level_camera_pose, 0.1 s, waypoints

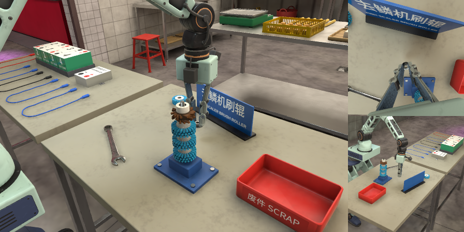R 46 388 668, -1 100 0, 88 0 -47, 16. Base. Camera 468, -3 49 87, 100 6 0
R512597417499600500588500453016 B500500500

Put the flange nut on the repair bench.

R512609418500600500573500431000
